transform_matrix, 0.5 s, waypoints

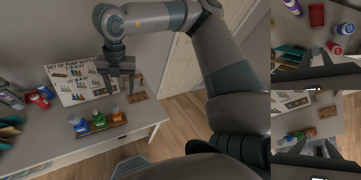R 432 -51 1071, 0 0 -100, -37 -93 0, 84. L 677 563 917, 1 0 -100, 41 -91 0, 42. Base. Camera 154 -24 1383, 64 -22 -74, -32 -95 1
right matrix: 0.928 -0.372 0.004 0.432 -0.372 -0.928 0.004 -0.051 0.002 -0.005 -1.000 1.071; gripper: 0.084
left matrix: 0.913 0.408 0.006 0.677 0.408 -0.913 0.003 0.563 0.007 0.000 -1.000 0.917; gripper: 0.042
base: 0.000 0.000 0.000

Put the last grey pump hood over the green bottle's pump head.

right matrix: 0.870 -0.494 0.001 0.425 -0.494 -0.870 -0.003 -0.133 0.003 0.002 -1.000 1.154
left matrix: 0.913 0.408 -0.002 0.581 0.408 -0.913 0.000 0.516 -0.002 0.000 -1.000 1.015; gripper: 0.038
